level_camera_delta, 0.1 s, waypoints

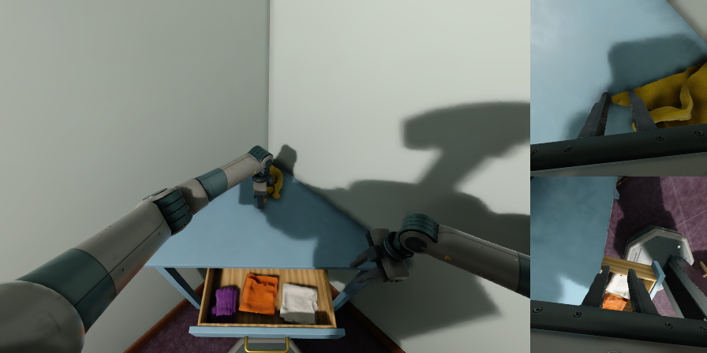R 285 724 239, -24 97 -1, 7 0 -100, 35. L -19 784 547, 0 100 3, -1 -3 100, 37. Base. Head 0 49. Camera 1597, 0 75 66, 100 0 0

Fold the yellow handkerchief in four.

R500500500500500500500 L501502502502500500495 B500501500 E499500
